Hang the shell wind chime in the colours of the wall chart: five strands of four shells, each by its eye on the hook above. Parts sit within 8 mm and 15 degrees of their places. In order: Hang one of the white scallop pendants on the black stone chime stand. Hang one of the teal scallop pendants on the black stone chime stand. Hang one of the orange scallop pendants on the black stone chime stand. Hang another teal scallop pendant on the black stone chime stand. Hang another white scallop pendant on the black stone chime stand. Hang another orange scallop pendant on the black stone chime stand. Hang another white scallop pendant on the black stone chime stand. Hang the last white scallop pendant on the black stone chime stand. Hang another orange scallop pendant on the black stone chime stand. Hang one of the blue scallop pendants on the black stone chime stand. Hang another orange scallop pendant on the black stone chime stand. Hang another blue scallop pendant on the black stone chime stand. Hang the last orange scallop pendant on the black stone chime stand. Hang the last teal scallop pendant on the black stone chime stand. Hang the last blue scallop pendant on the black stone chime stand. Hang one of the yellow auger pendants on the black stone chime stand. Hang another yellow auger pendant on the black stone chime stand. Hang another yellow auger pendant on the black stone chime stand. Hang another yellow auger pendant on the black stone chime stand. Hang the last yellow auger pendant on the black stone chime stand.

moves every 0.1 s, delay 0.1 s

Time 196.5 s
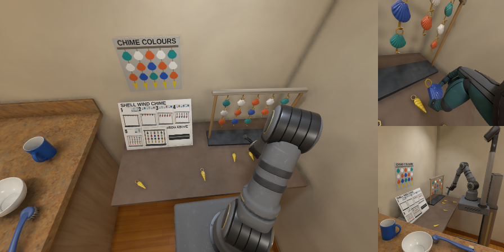C548 R592669365497592538594490533022t513515605i513564605m506537557e551561304 E493549

R530464553526520509500t502504499
R527472554523517509500
R523480552519513509500
R516491544513508507500
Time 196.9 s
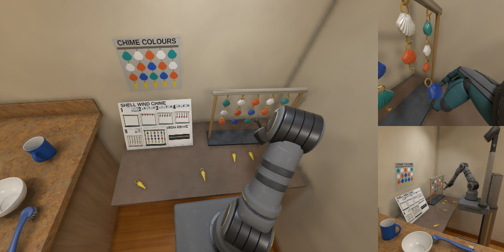C548 R602657384499577564600494508022t514515604i513564605m506537557e554563305 E493549

R510498534507505505500
R505502520503502502500
hold
R501501502501500500500t499504500i500496500
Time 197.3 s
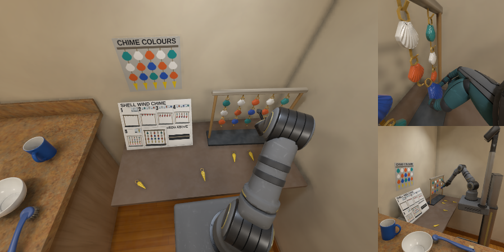C548 R605656395499571570600500502022t514515604i513564605m506537557e555568310 E493549

hold
hold
hold
R499501503500499499500
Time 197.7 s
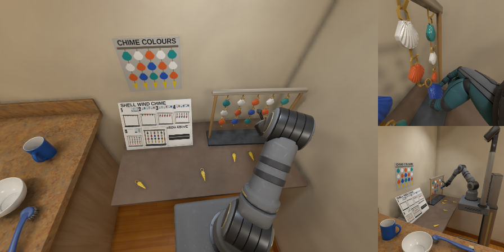C548 R606656395499570571600500502022t513515604i513564605m506537557e556569310 E493549

R498503505500498498500
R498505507
R499505507
R500506507
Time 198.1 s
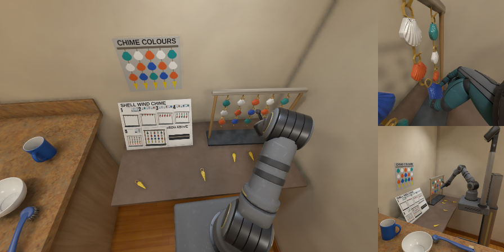C548 R605657396499570571600498504022t513515605i513564605m506537557e556570311 E493549

R500506508
R500509507
R500510507
R501510508501500500500
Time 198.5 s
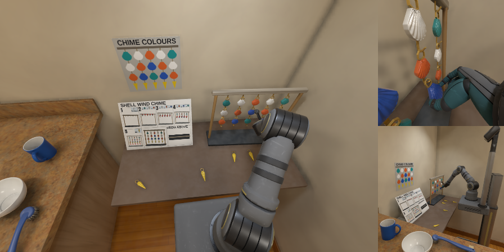C548 R605660399499570571600498504022t513515605i513564605m506537557e557572313 E493549

R500509510502500500500
R500507511503500500500
R500506511503500500500
R500504511503500500500
